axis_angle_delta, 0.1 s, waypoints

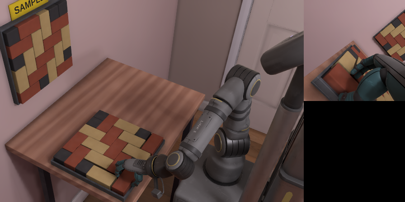R 298 311 40, 29 2 -96, 96 2 29, 44, tips 14 11 105, 18 68 105, 4 68 106. Base. Camera -24 886 940, 31 -69 -66, -88 -47 7

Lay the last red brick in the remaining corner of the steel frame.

position: 0.0 0.0 0.2; rotation: 0.09 1.00 0.00 0.7; gripper: 5.0; thumb: -0.1 -0.4 0.0; index: 0.0 0.3 0.0; middle: 0.0 0.3 0.0
base: 0.0 0.0 0.0
